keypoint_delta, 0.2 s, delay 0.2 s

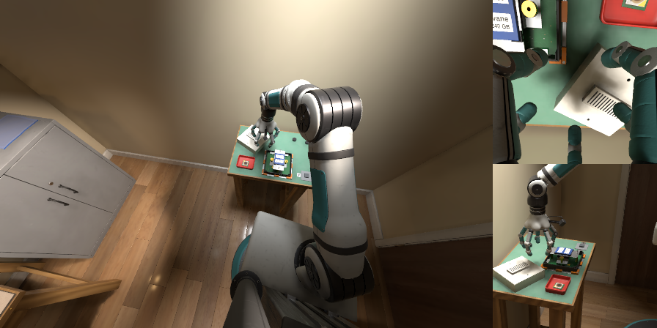R 100 716 590, 0 100 0, -49 0 87, 98, tips 0 -57 146, 54 -17 147, 33 46 147, -33 46 147, -54 -18 147. Camera 834, 0 86 51, 100 0 0

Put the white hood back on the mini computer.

R455517561525501529472500475t500501500i499500500m500499500r500499500l501500500
